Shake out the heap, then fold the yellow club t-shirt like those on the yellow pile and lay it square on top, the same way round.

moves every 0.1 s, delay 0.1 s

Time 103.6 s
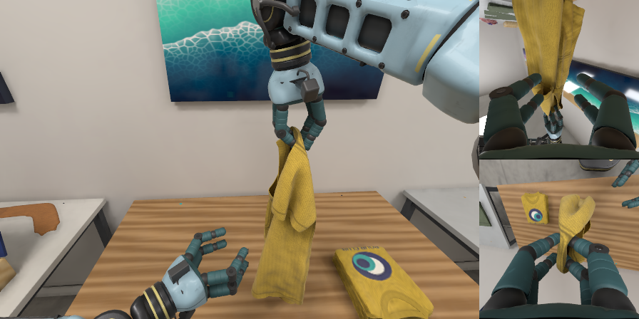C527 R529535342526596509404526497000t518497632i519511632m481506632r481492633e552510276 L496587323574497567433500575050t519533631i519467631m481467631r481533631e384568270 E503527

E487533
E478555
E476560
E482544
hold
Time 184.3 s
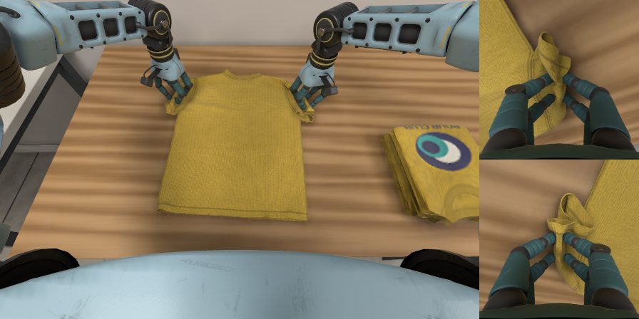C562 R550618363499600500403499477005t518491632i519512632m481513631r481488631e586536300 L453618370500600500411500545008t519511631i519486632m481487631r481512631e421539305 E500562

Rt500506500i500492499m500494500r500506500 Lt500495500i500506500m500506500r500495500
Rt500507500i500496499m500494500r500506500 Lt500495500i500506499m500506499r500495500
Rt500507499m500494500r500506500 L499501499t500495500i500507499m500507499r500495500
Rt500503498m500493499r500507499 Lt500494500i500507499m500507499r500495500
Rt500502498m500492499r500508499 Lt500493499i500503499m500507499r500494499
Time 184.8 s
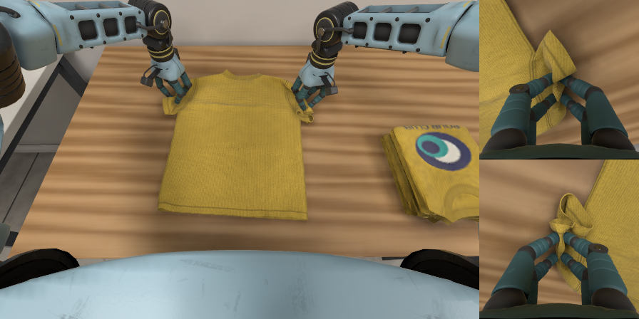C562 R550617363499600500403499477002t518494633i519512633m481509633r481492633e586536300 L453618370500600500411500545001t519506633i519489633m481490633r481508632e421538305 E500562

Rt500511495i500484493m500486493r500514493 Lt500498499m500503499r500492499
Rt500521489i500470483m500472483r500528483 Lt500495498i500507498m500506498r500495498
Rt500529481i500459470m500461469r500539469 Lt500485492i500523489m500522488r500480489
Rt500530480i500457468m500459468r500540467 Lt500476486i500536478m500536477r500467478
Rr500540468 Lt500471480i500543468m500543467r500461468
Lm500542468
hold
hold
Lr500461469
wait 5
R502498500500499499500 L499498500500502500500
R503494501500497499500 L498494501500503500500
R504489502500495499500 L496488502500505500500
R505484503500493499500 L495484503500507500500
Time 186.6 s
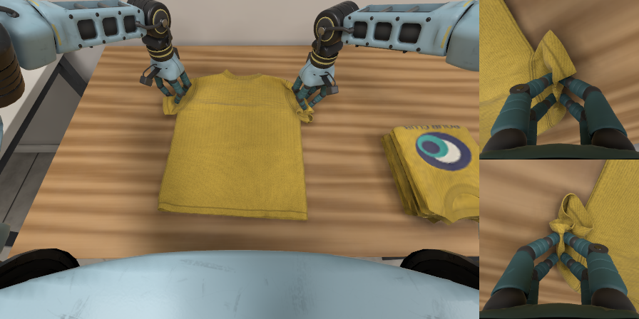C562 R551617363500600500403500475000t519495632i519511633m481509633r481493633e586535300 L453617371500600500411500546000t519505632i519489633m481491633r481507632e421538304 E500562

R506483503500492499500 L494483503500509500500
R507485504501491499500 L494485504501510500500
R508490505501490499500 L494490504501510500500
R508495505501489499500 L493495505502510501500
R508498505501489499500 L492498505502510501500
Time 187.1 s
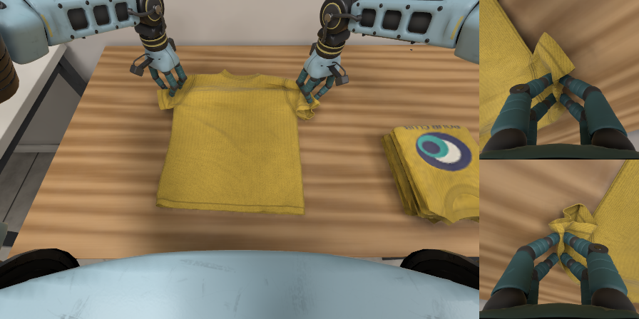C562 R554611365501600501407501464000t519495632i519511633m481509633r481493633e587534299 L451611372500600500418500557000t519505632i519489633m481491633r481507632e420537304 E500562

R509499505502489499500 L492499506502510501500
R509499506502489499500 L492499506502509500500
R509499506502489499500 L492500506502509500500
R509500506502489499500 L491500506502509500500
R510500505502489499500 L491500506502509501500
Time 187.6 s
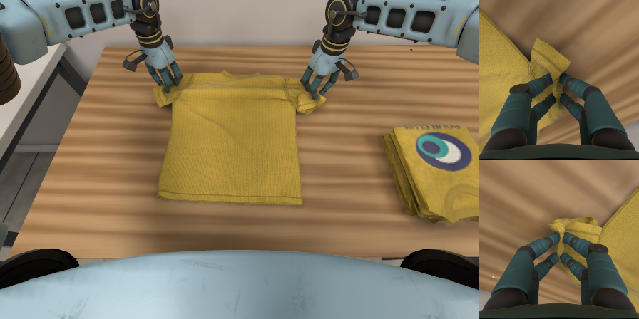C562 R557611368502600503414503450000t519495632i519511633m481509633r481493633e588535299 L447611375500600503426498567000t519505632i519489633m481491633r481507632e420538304 E500562

R510500505502489499500 L491499505502509501500
R510499505502489499500 L492499505502509501500
R509499504502489499500 L492499505502510501500
R509499504502489499500 L492500504502510501500
R508500503502489499500 L492500504502510501500
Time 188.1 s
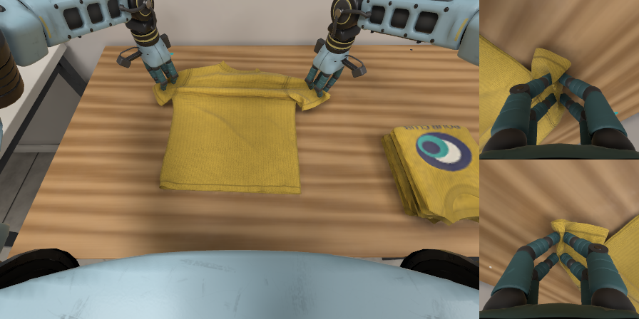C562 R560611370501600505423505437000t519495632i519511633m481509633r481493633e589536299 L445611378501600505435496576000t519505632i519489632m481491633r481507632e420539304 E500562

R508500503502489499500 L492500503502509501500
R507500502502489499500 L493499502502509501500
R506500501502490498500 L494500501502509501500
R505504500501491498500 L495504500502508501500
R504509499501493498500 L496510499502507501500
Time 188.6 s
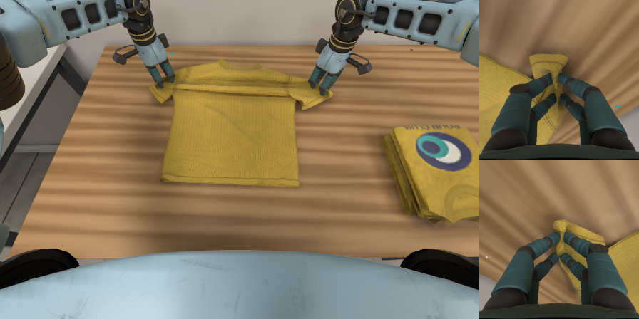C562 R562611372501600508433507426000t519495632i519512633m481509633r481493633e590536299 L443611380501600508446494584000t519504632i519489632m481491633r481507632e419540304 E500562

R504514499501495499500 L496514499501505501500
R504515499500496499500 L496515498500504501500
R504511498500498499500 L496511499
hold
R503502498
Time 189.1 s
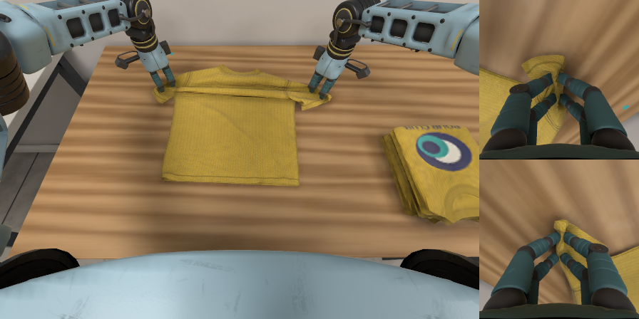C562 R562616372501600509439507421000t519495632i519512633m481509633r481493633e589538299 L443616380502600508451494587000t519504632i519489632m481491633r481507632e419542304 E500562

hold
hold
hold
R501500499 L499500497
R499500498 L500499497501499501500
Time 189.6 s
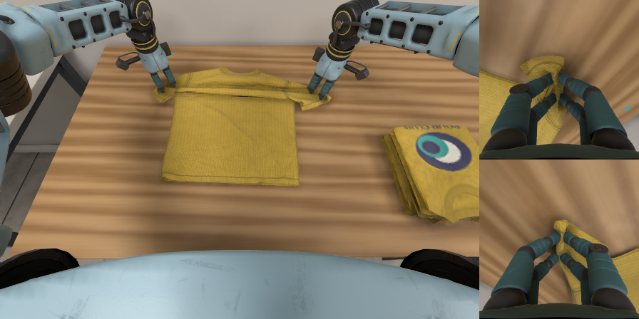C562 R562616372501600509439508421000t519495632i519512633m481509633r481493633e589539299 L443616380502600508452494587000t519504632i519489632m481491633r481507632e419542304 E500562

R497500498 L502499496
R497500497t499529481i500458469m500460469r500539469 L502499496t500472481i500542469
R498499498t499518488i500469480m500471480r500528480 Lt500483489i500531481m500530480r500473481
Rt499495497i500494494m500497494r500502494 L500499497500500501500t500505497i500506494m500504494r500499495
Rt499479499i500514498m500517498r500481498 Lt500521499i500486498m500484498r500519498
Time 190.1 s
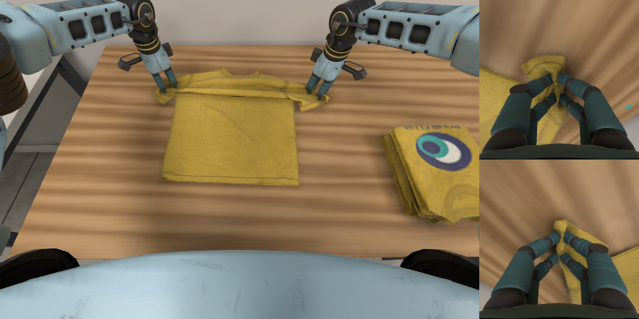C562 R560616372501600509439508421000t519495632i519512633m481509632r481493632e589538299 L445616379501600509451493587000t519505632i519489632m481491632r481507632e419541304 E500562

Rt500476500i500518499m500521499r500477499 Lt499524500i500481499m500480499r500522499
Rt500478500i500520500m500522500r500476500 Lt499522500i500479500m500478500r500523500
Rt500491500i500511500m500511500r500488500 Lt500509500i500489500m500489500r500511500
Rt500499500i500503500m500503500r500497500 Lt500502500i500497500m500496500r500503500
hold
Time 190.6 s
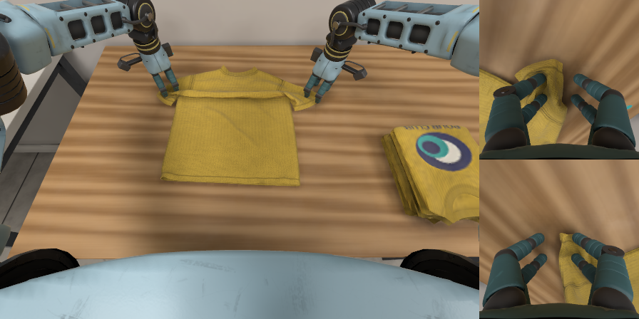C562 R561616372502600509439508421041t518471631i519529631m481529631r481471630e589538299 L444616379501600509451492587042t519529631i519471630m481471631r481529630e419541304 E500562

Lm500501501r500499501
Lt500499500
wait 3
R500493498500499500500 L500493499
R500486498 L500486499500501500500
R500476498500498501500 L500477498500502500500
R500470497500497501500 L500470497500503500500
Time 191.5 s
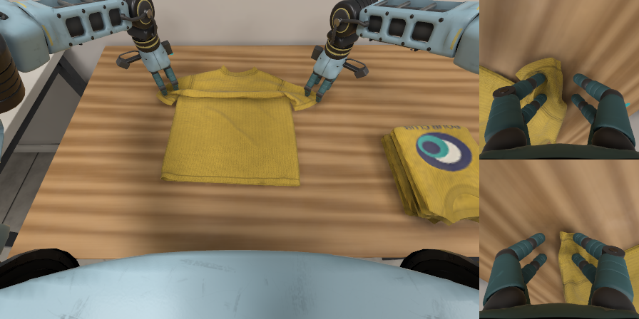C562 R561613372502600509439508421040t518472631i519528631m481528631r481472631e589537299 L445613379501600509452493587040t518528631i519472631m481472631r481528631e418540304 E500562

R500466495499496500500 L499467496499504500500
R500465493499494500500 L499466494499506500500
R500467488498493500500 L498467489498507501500
R501469483497492500500 L497468483497508501500
R502470476497491500500e512483488 L495470476497509501500
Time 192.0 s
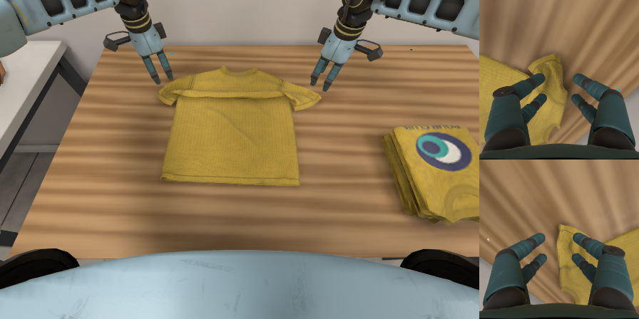C562 R561600368500600507446506416040t518472631i519528631m481528631r481472631e593531296 L444600376501600507459494591040t518528631i519472631m481472631r481528631e415533301 E500562

R503472470497491500500 L494472469497509501500
R504475462496491500500 L492475462497509501500e474480480
R504477457496491500500 L491478456496509501500
R505482454496491500500 L490482453496508500500
R505486455497492500500 L490485454496508500500
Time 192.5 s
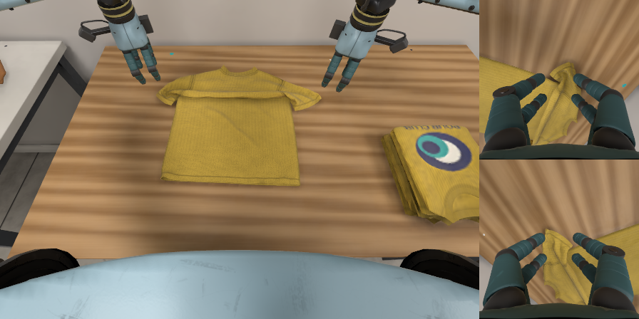C562 R562590354500600503457503410040t518472631i519528631m481528631r481472631e602525287 L441590362500600503471497596040t518528631i519472631m481472631r481528631e404526293 E500562

R505490460497494500500 L491489460497506500500
R503493468497495500500 L493493468497505501500
R502497479 L496497479
L498499488
hold
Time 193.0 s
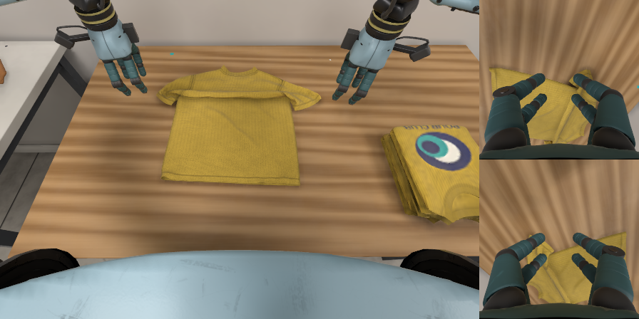C562 R563587343500600500463500407040t518472631i519528631m481528631r481472631e608524281 L438587351499600501477499597040t518528631i519472631m481472631r481528631e396524287 E500562

hold
hold
R494499492500499500500 L503500492500501499500
R488500485500498500500 L507500484500502499500
R479502476500495500500 L513502474500504500500
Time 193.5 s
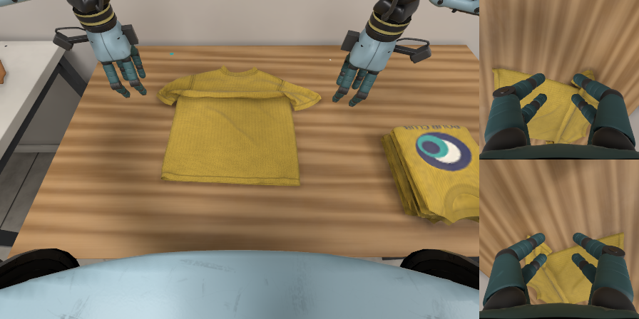C562 R562587341500600500464500407040t518472631i519528631m481528631r481472631e608524280 L439587348500600500478500597040t518528631i519472631m481472631r481528631e395524285 E500562

R472504469500494500500 L517504466500505500500
R466509464500492500500e497495500 L521509460500506500500e492498490
R464513461500491500500 L523513458500507499500
R464517461500491500500 L523518457499507499500
R465521462499491501500 L523521459499507499500
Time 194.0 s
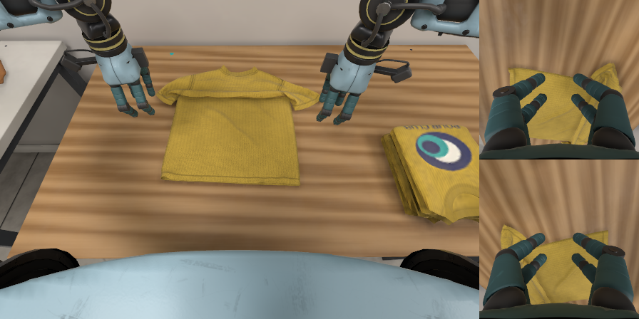C562 R549591328501600501474501403040t518472631i519528631m481528631r481472631e607522281 L447591334500600501486499599040t518528631i519472631m481472631r481528631e392524282 E500562

R468524465499491501500 L522524462499507500500
R470527468499490501500 L521526465500507500500
R472528471500490500500 L520528468500508499500
R475530473500491500500 L519530470499508499500
R478532477500492501500 L517532475499508499500e507506511
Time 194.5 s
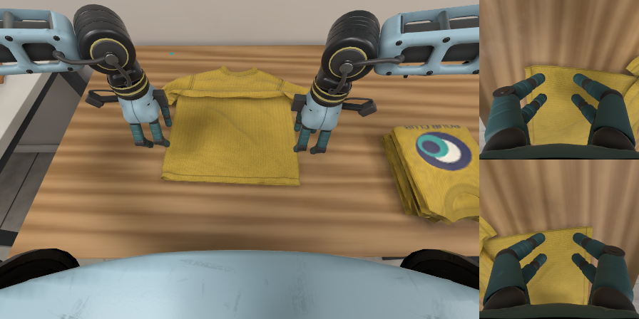C562 R536602316501600500487500401040t518472631i519528631m481528631r481472631e603523286 L455602320500600500496500600040t518528631i519472631m481472631r481528631e392526283 E500562

R482534481499493501500 L514533480500507499500e510507513
R487531486500494501500 L511531485500507500500
R491526490 L508526489500505500500
R495516494500497500500 L505516493
hold
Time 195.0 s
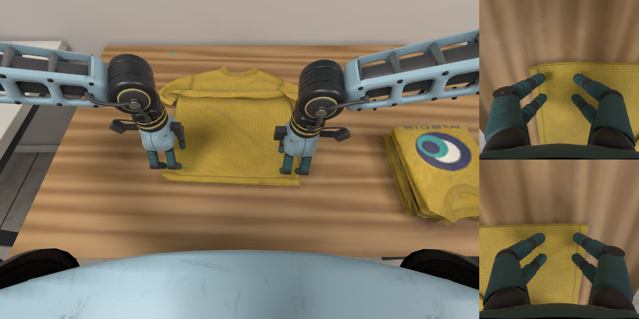C562 R531614310500600500495500400040t518472631i519528631m481528631r481472631e598527291 L460614314500600500504500600040t518528631i519472631m481472631r481528631e395529287 E500562

L501502498
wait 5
R500500500
L500500500
hold
hold
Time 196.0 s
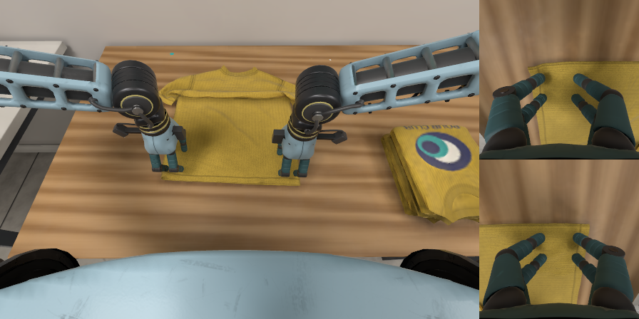C562 R531615310501600500495500400040t518472631i519528631m481528631r481472631e598528292 L460615314500600500505500600040t518528631i519472631m481472631r481528631e395529287 E500562

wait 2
R500501499 L500501499
R500502499 L500503499
R501504499 L500504499
R501504499 L501504499
R501505499 L501504499
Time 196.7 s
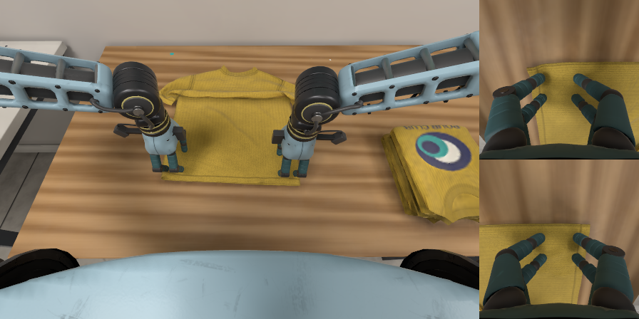C562 R531615310501600500495500400040t518472631i519528631m481528631r481472631e597528292 L460616314500600500505500600040t518528631i519472631m481472631r481528631e395529288 E500562

R500504499501501501500 L501504499e499508502
R500504499 L500504499e498509501
R500504499 L500505499e497510501
R500505499500500500500 L500505499e498508501
R500505499 L500505499
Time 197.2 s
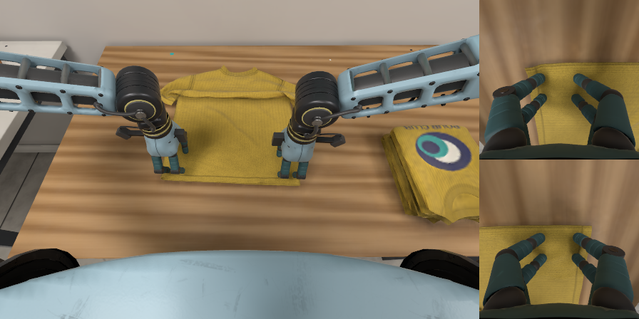C562 R531617310500600500495500400040t518472631i519528631m481528631r481472631e597529292 L460618314500600500505500600040t518528631i519472631m481472631r481528631e395532288 E500562

R500505499 L500504499
R500504499 L500504499500501500500
R500499499 L500500499500500500500
hold
Li500500501
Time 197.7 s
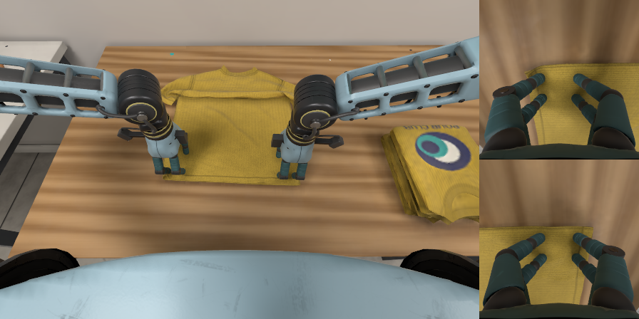C562 R531618311500600500495500400039t518472631i519528631m481528631r481472631e597529293 L460618314500600500505500600040t518528631i519472631m481472631r481528631e394533289 E500562

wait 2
Lm500500499
Lr500500499
hold
R500501499 L500500499500501500500
hold
Lm500500501r500500501
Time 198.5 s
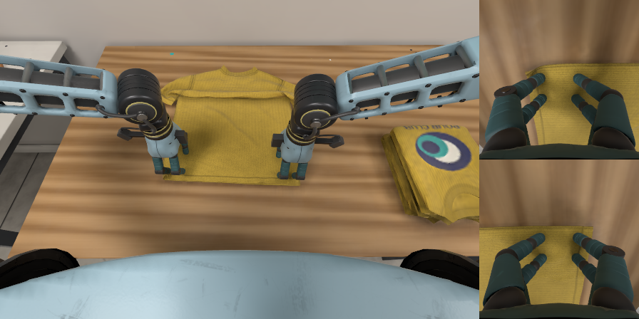C562 R531618310500600500495500400039t518472631i519528631m481528631r481472631e597529293 L460618314500600500505500600040t518528631i519472631m481472630r481528630e395533288 E500562

R500500497 L500501497
R500500495 L500501495i500500499
R500500492 L500501492
R500501490m500500501 L500500489
R500501487r500501501 L500500487i500499500m500499500
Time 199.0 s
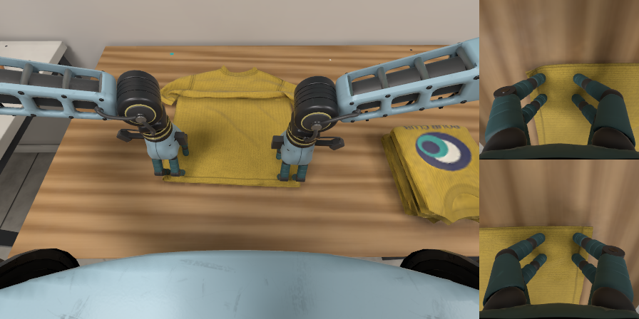C562 R531618309500600500495500400039t518472631i519528631m481528631r481472631e597529293 L460618312500600500505500600039t518528631i519473631m481473631r481529631e394533288 E500562

R500501486i500501501m500500501 L500501485
R501501485 L500501485
R501501484 L500501484t500500501r500498500
R501501484 L500500484
R500501484m500502500 L500500484m500498500
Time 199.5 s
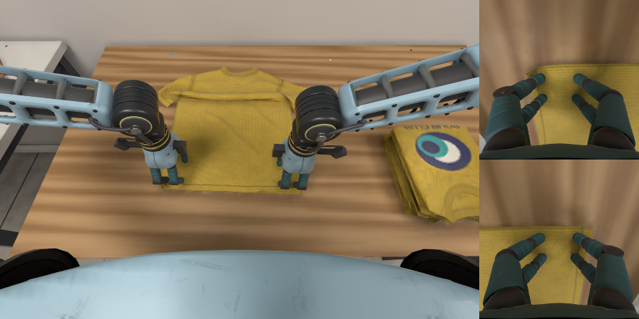C562 R531618303500600500495500400039t518472631i519527631m481527631r481471632e598529292 L460618307500600500505500600040t518529631i519472631m481473631r481528631e392534286 E500562

R500501484 L500501484r500498499
R500501484 L500501484r500499499
R500501484i500502500m500502500r500501499 L500501484
R500500484 L500501484
R500501484 L500501484t500499499r500501500
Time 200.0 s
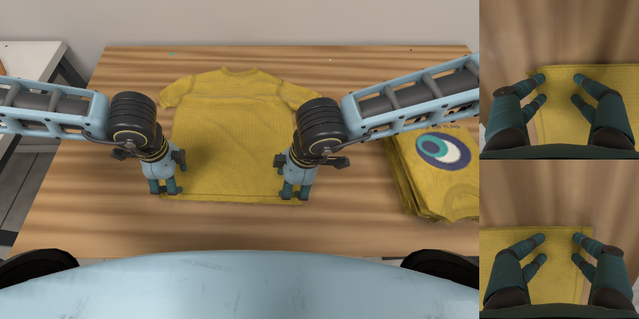C562 R531618297500600500495500400039t518472631i519528631m481528631r481472631e599529292 L460618301500600500506500600040t518529632i519472631m481472631r481527631e391534285 E500562

R500501484r500501500 L500501484
R500501485 L500501485i500500501
R500500486 L500500486
R500501489 L500500488r500500501
R500501491 L500501491
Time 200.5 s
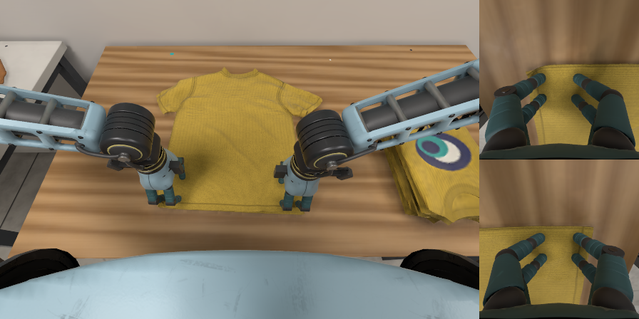C562 R531618292500600500495500400040t518472631i519528631m481528631r481472631e599529292 L460618295500600500506500600039t518528631i519473631m481472631r481528631e390534284 E500562

L500501494i500498500
hold
hold
hold
R500491500i500500499 L500492499i500499500
R500482501t500509498i500486497m500487497r500514497 L500482501500499500500t500491498i500514497m500514497r500485496
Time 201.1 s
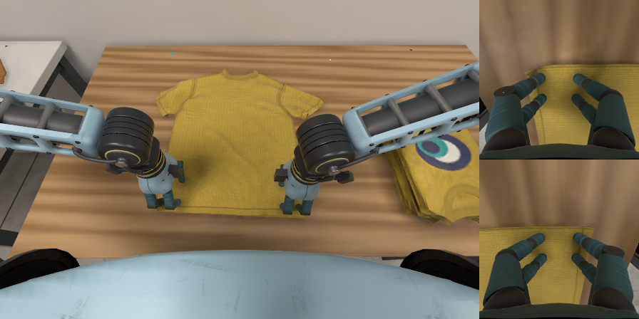C562 R531618291500600500495500400040t518472631i519528631m481528631r481472631e599529291 L460618294500600500506500600039t518528631i519472631m481472631r481528631e390534283 E500562

R500476503500502500500t500519494i500471490m500472490r500528490 L500475504500497500500t500481494i500529489m500528490r500471489
R499476503499504500500t500528489i500460481m500459480r500540480 L499473506500493500500t500473489i500541479m500541480r500459479
R495479505498508500500t500522491i500468484m500468484r500531484 L497476511500488500500t500478491i500532483m500532483r500469483
R493485505497509500500t500488505i500517507m500516507r500483507 L495482512500486500500t500512505i500482507m500484507r500517507
R494492503498507500500 L496490509
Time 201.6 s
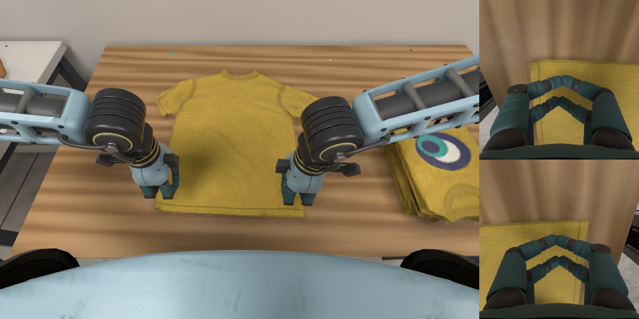C562 R530610292500600499489499401000t519491625i519501622m481505624r481495624e600526289 L459609297500600500497500600000t518509625i519499622m481494624r481505624e388532280 E500562

R496496501i500521508m500517506
Lt500506502i500488504
hold
Rr500498500 Lm500498500
R497500499500502500500 L499499502500498500500r500501500
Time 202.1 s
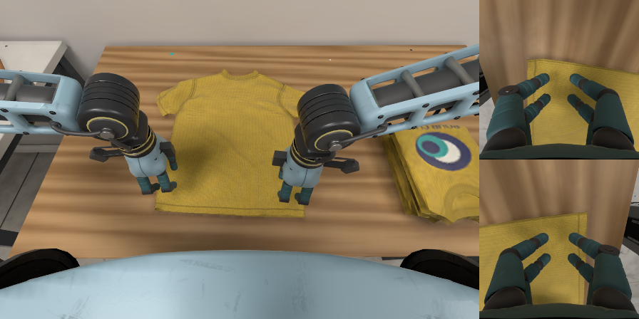C562 R528608293500600497485497401029t518477631i519523631m481523631r481478631e600525290 L458608298501600500490500600029t518523631i519477631m481478631r481522631e387531280 E500562

R490499500499504499500 L496499508500496500500
R481498501498508498500 L492499516500492500500
R473498503497512498500 L489499523500489500500
R465497503497516497500 L486498530500485500500
R460497502496518497500 L485498534500482500500
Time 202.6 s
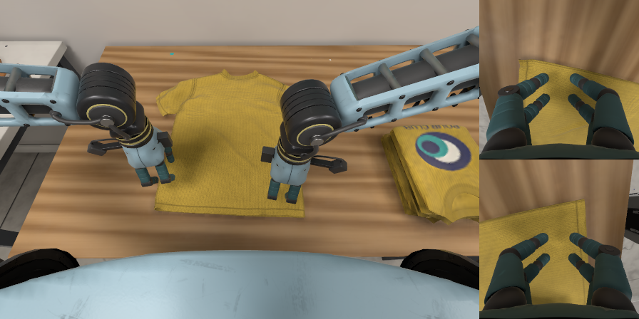C562 R521608294502600494473495404030t518477631i519523631m481523631r481477631e591524295 L455607305501600499479501598030t518523631i519477631m481477631r481523631e386532279 E500562

R457497502496520497500 L484498537501480500500
R456497501496521497500 L484498538501480500500
R457498501496521497500 L485498537501480500500
R459498500496521497500 L486498537501479501500e505498507
R460498500495521497500 L487498536501479501500e508496509
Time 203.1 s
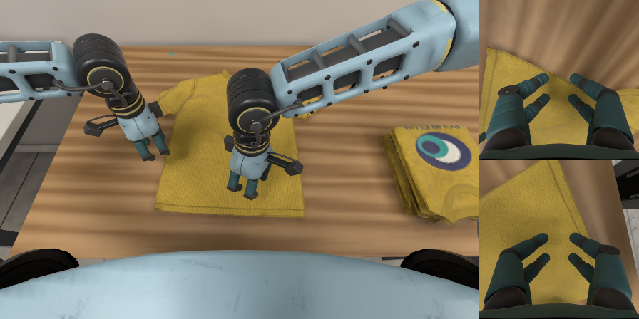C562 R504607295505599488447492416030t518477631i519523631m481523631r481477631e573525302 L449607321501600499453501588030t518523631i519477631m481477631r481523631e387533280 E500562

R461498500495521497500 L488498536501479501500e509495510
R463498499496521497500 L489498535500479500500
R463498499496521497500 L490498534501480500500
R465498498496521497500 L491498533501480500500
R466499498496521497500 L492498532501480500500
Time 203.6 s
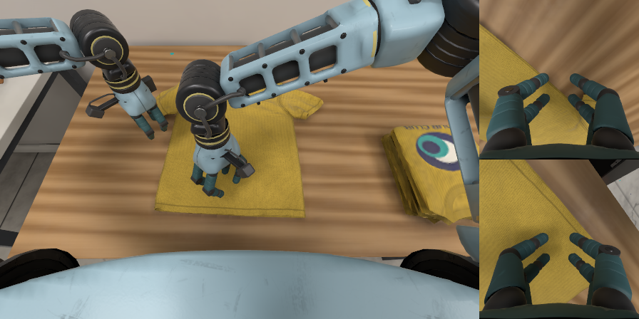C562 R488606295506598479424491436030t518477631i519523631m481523631r481477631e558527304 L445606335501600500429501571030t518523631i519477631m481477631r481523631e391532284 E500562

R467499498496521497500 L493499531501479501500
R467500497496521497500 L494499531500479501500
R468499497496521497500 L495499531501479501500
R469499497496521496500 L495499530501480500500
R470499496495521496500 L496498529501480500500
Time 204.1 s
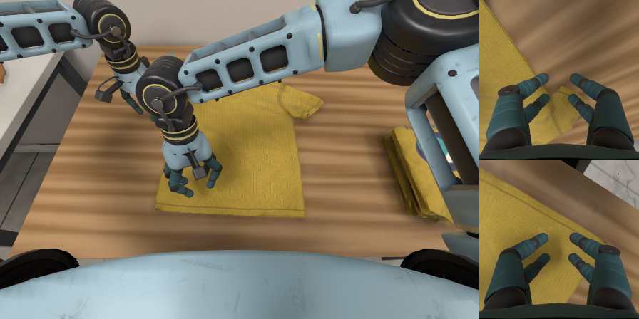C562 R475606294504596472408492461030t518477631i519523631m481523631r481477631e545530303 L442606348500600499412500547030t518523631i519477631m481477631r481523631e397532289 E500562

R471500496495521497500 L497498528501480500500
R472500496496521497500 L498499528501479500500
R473500496496522497500 L499499528501479500500
R475503496497520497500 L500504526501481501500
R477510495497518497500 L501511523500483501500
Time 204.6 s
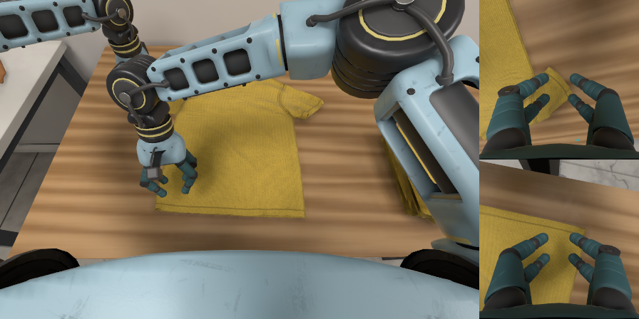C562 R463606293500594466401496490030t518477631i519523631m481523631r481477631e536533301 L441606360500600500402500521030t518523631i519477631m481477631r481523631e403534295 E500562

R481516495498514497500 L502519519500486500500
R486521495499511497500 L502525515501489500500
R491518496500507498500 L501522510501493500500
hold
L501505501
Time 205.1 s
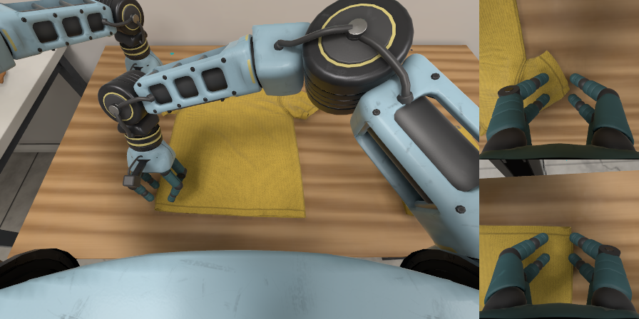C562 R457613291498593464400500505030t518477631i519523631m481523631r481477631e530537299 L441614366500600499400500506030t518523631i519477631m481477631r481523631e409538299 E500562

hold
hold
hold
R501501499500499501500 L501501498
R501503499500497501500 L502502498
R502504499501496502500 L502504498
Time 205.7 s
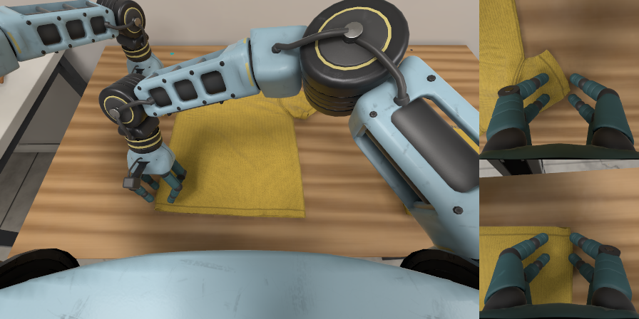C562 R457613291498593464400500505030t518477631i519523631m481523631r481477631e530538300 L441615366500600500400500506030t518523631i519477631m481477631r481523631e409539299 E500562

R502505499501496502500 L503504498500499500500
R502505499501496502500 L503505497
R502505499500496502500 L503504497
R502504499500495502500 L502504497
R502504499 L502504498
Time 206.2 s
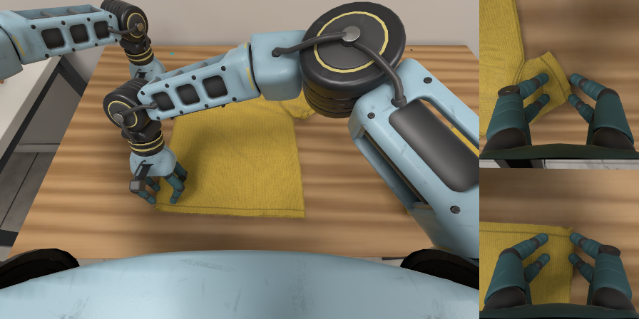C562 R457616291498593464400497498030t518477631i519523631m481523631r481477631e530539300 L442617366500600500400500505030t518523631i519477631m481477631r481523631e409540300 E500562

R502503499500497501500
hold
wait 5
R502500499 Lm500499500
hold
hold
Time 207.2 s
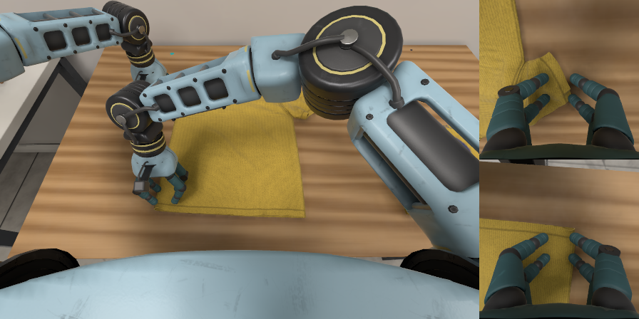C562 R458616291498593464400496496030t518477631i519523631m481523631r481477631e530540300 L442618366500600500400500505030t518523631i519477631m481477631r481523631e409540300 E500562

hold
Lm500499501
R501500499 L501500498
R501501499 L501501498
R501502498r500499501
R501503498r500498501
Lm500498500
R501502498t500505500i500495500m500496500r500503501 L501501499t500495500i500505500m500505500r500495500
Rr500504500 L501501499500500501500
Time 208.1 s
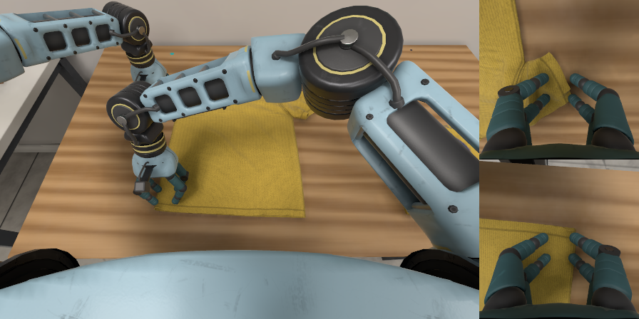C562 R458617291498593465400497496030t518477631i519523631m481523631r481478631e530540300 L442618365500600500400500505030t518523631i519477631m481478631r481523631e409540300 E500562

R502501499t500505500i500495500m500496500 L502501499t500495500i500505500
R503501499t500505500i500495500m500496500r500504500 L503501499t500495500i500505500m500505500r500495500
R503501499t500505500i500495500m500496500r500504500 L503501499t500495500i500505500m500505500r500495500
R503501499t500505500i500495500m500496500 L503501499t500495500i500505500m500505500
R503501499t500505500i500495500m500496500r500503501 L503501499t500495500i500505500m500504500r500495500
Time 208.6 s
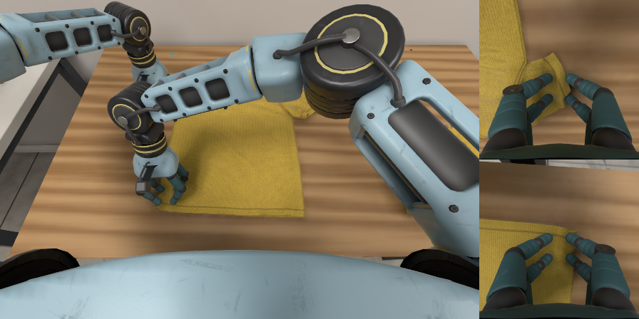C562 R458617291498593465400497496014t518485631i519516631m481517631r481482630e531539301 L443618366500600500400500505014t518515631i519484631m481484631r481516631e410540300 E500562

R504501499t500505500i500495500m500496500r500503501 L503501499t500495500i500505500m500504500r500495500
R504501499t500505500i500495500m500496500r500503501 L503501499t500495500i500505500m500504500
R504501499t500505500i500495500m500496500r500504500 L503501499t500495500i500505500m500504500r500495500
R503501499t500505500i500495500m500495500r500504500 L503502499t500495500i500505500m500504501r500495500
R503501499t500505500i500495500r500504500 L503502499t500495500i500505500m500504501r500495500
